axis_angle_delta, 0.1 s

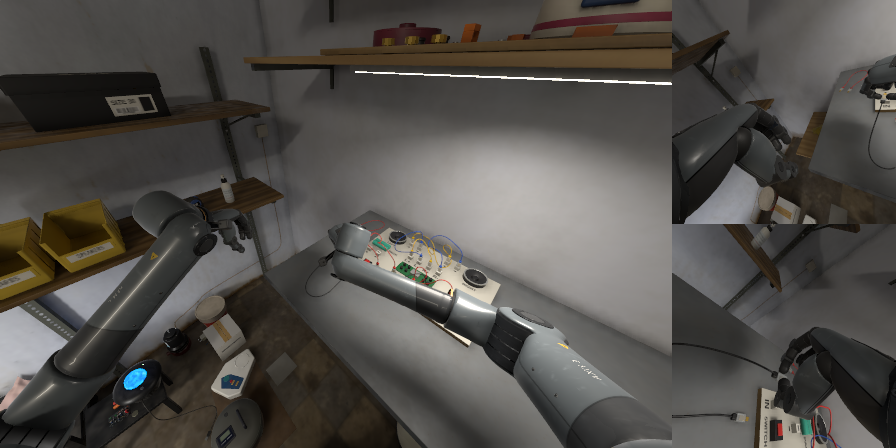R 693 -17 963, 30 -17 -94, 89 40 21, 1, tips 17 32 108, 25 54 109, 6 45 65, -13 42 58. L 595 250 1080, 15 -17 -98, -99 0 -15, 29, tips 17 -24 124, 26 -69 125, 6 -70 124, -13 -40 66. Base. Head 0 36. Camera 138 0 1470, 81 0 -59, 0 -100 0

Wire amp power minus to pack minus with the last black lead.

right position: -0.3 0.3 5.7; rotation: 0.75 -0.60 0.26 5.7; gripper: 0.0; thumb: 0.1 0.4 -0.1; index: 0.0 -0.4 -0.2; middle: 0.0 0.0 0.1; ring: 0.0 -0.1 0.1
left position: 0.0 0.0 0.0; gripper: 2.8; thumb: 0.0 0.0 0.0; index: 0.0 0.0 0.0; middle: 0.0 0.0 0.1; ring: 0.0 0.0 0.0
base: 0.0 0.0 0.0
